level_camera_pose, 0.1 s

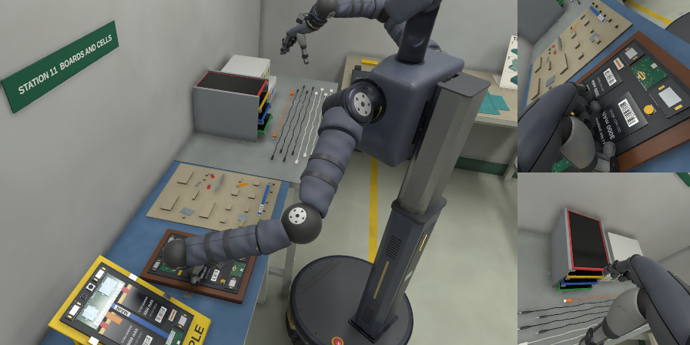R 155 529 1401, 0 100 0, -67 0 74, 96, tips 15 -12 123, 21 106 124, 4 106 125, -13 107 122, -28 104 102. L -125 938 729, 0 100 0, -23 0 -97, 32, tips 16 -15 109, 16 -79 109, 6 -45 62, -10 -43 56, -22 -41 51. Base. Camera 957, 3 61 79, 100 -5 0
R539632600500600500433500574096t500500500i500500500m500500500r500500500l500500500 L469734432500600500477500403032t500500500i500500500m500500500r500500500l500500500 B500500500

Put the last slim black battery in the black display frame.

L469733432499600500477500403036t499503505i499497505l500500501
